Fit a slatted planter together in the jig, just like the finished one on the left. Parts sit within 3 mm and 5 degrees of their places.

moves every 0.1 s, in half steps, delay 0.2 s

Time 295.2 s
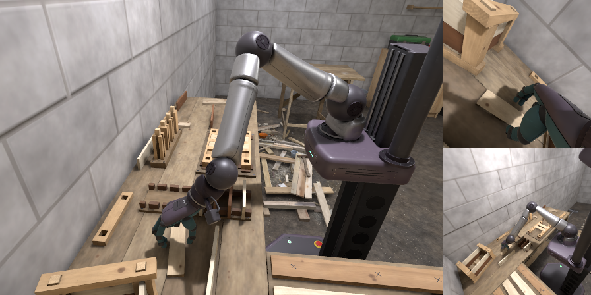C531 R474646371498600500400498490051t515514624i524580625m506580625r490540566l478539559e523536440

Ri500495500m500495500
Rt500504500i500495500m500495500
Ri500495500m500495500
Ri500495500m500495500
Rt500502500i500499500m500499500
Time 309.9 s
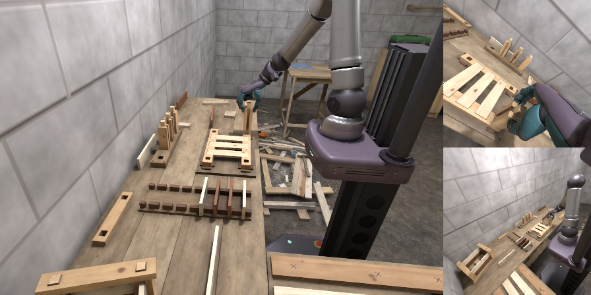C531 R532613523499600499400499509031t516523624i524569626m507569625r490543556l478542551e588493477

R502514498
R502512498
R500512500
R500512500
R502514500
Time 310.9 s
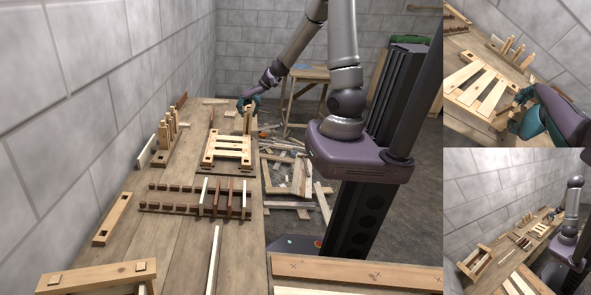C531 R532619523498600499400499509031t516523624i524569626m507569625r490543556l478542551e587495483

R502504500
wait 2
Rt501509499i499495499m500496499
R502502500t500501500i500500501m500499500
R502500500t500498500i500502500m500502500
Rt500496500i500504500m500504500
Rt500494500i500508499m500506500r500499502l500499501
Ri500506499r500497503l501497503
Rt499498500r500498506l500498504
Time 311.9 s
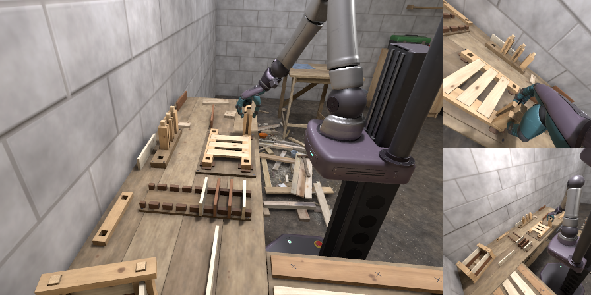C531 R532620523498600499400499509037t516520624i524572626m507572625r490543556l478542551e586496483

Rr500499504l501499506
Rt499501500i500499500l501499505
Rr500500502
R502494500r500500502l500500502
R502476500r500500502
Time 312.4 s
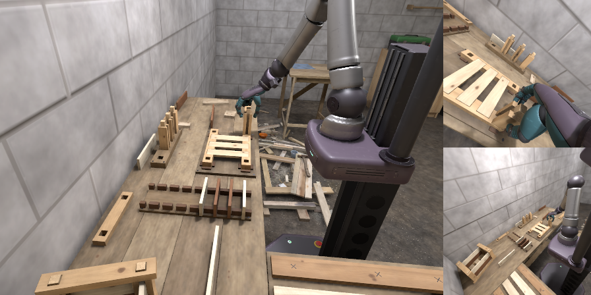C531 R532620523498600499400499509045t515517624i524577625m507576625r490541562l479539557e586496483

R500452498t500499500i500501500m499501500r500500502l500500501
R488422500r500500502
R470402500r500500502
R432410503
R396434506
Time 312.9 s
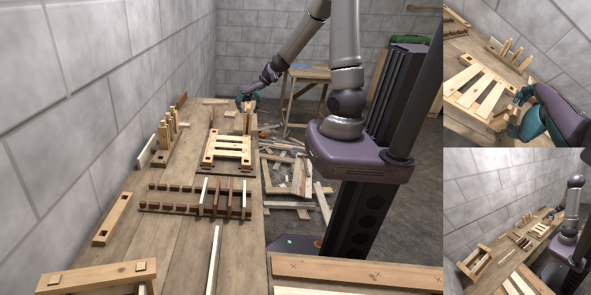C531 R532614523498600499400498509045t515517624i524577625m506577625r490540565l479539559e588494479

R364464508
R348488510
R342500511500498500500
R342504509
R342506509502500500500
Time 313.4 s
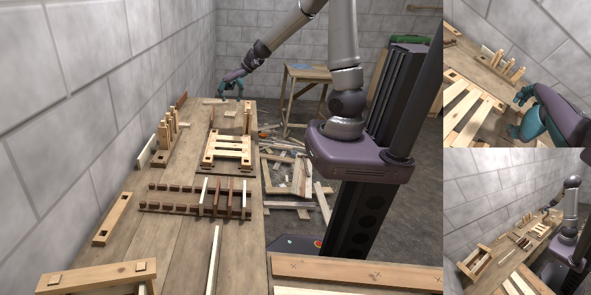C531 R509602525499600498400499509046t515516624i524577625m506577625r490540566l479539559e583493475

R342506509e396548520
R342506509502500500500
R344506511
R348506510
R356506509
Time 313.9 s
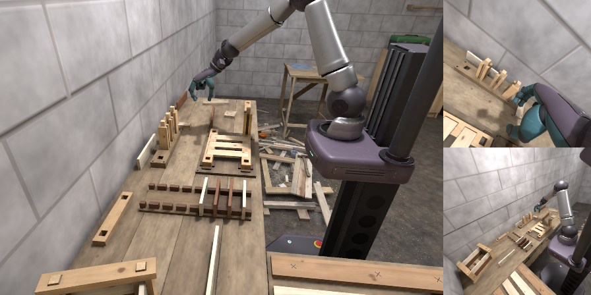C531 R478603527500600499400500509046t515516624i524577625m506577625r490540566l479539559e564502481

R372508507502500502500
R394512506
R426520504
R454524502
R478520499
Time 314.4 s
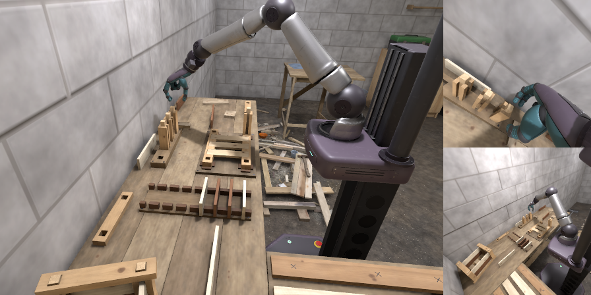C531 R452605529500600499400500508046t515516624i524577625m506577625r490540566l479539559e546516483

hold
hold
hold
hold
R502518500
R502540500
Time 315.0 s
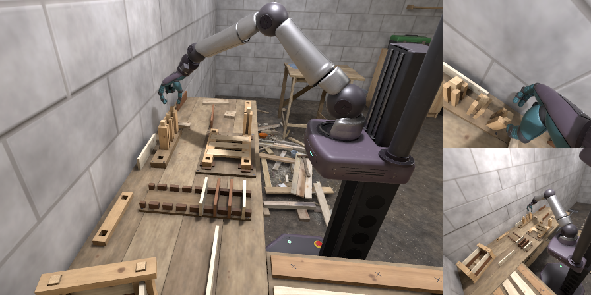C531 R447608530500600500400500508046t515516624i524577625m506577625r490540566l479539559e541521484

R502562500502502500500
R502568500
R502562500
R502548498500500500500t500505500i499495500m500495500
R502530498
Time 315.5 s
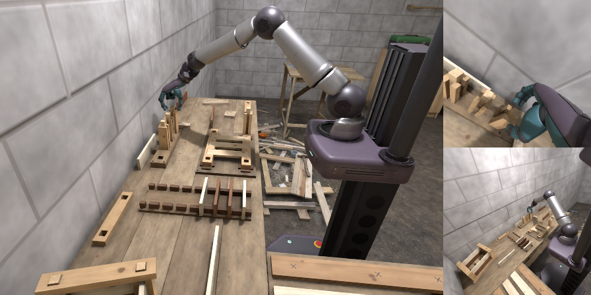C531 R447618530500600500400500509046t515516624i524577625m506577625r490540566l479539559e540523486

Rt500505500m500495500
R502506500t500504500i500496500m500495500
Rt500504500i500496500m500495500
R502500500t500499500i500496500m500498500
Rt500503499i500499500
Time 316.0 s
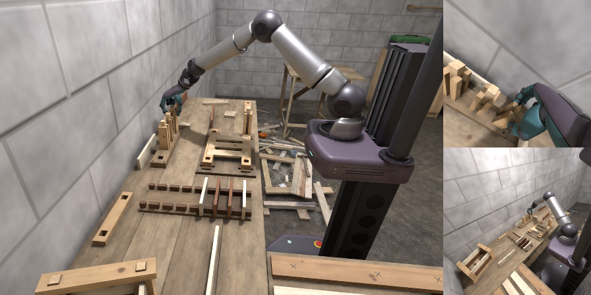C531 R447623530500600500400500509035t515521624i523572625m506571625r490540566l479539559e538526488

Rt501510498i500498499m500496498r500500498l500500499
Rt501518496i500495499m500493498r500500497l501500497
Rt501518496i499493498m500492497
Ri499492498r500500497l501501497
R502494500m500491497r500500497l501500497
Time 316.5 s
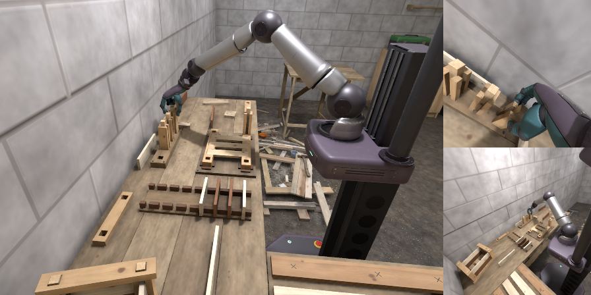C531 R447623530500600500400500509031t515523624i524570625m506570625r490540564l479539557e538526488

R502476500l500500498
R502448500r500500497l500500498
R506410497500502500500e514462466
R513380490500506500500t501517496r499501497l500501498
R527362476500514500500
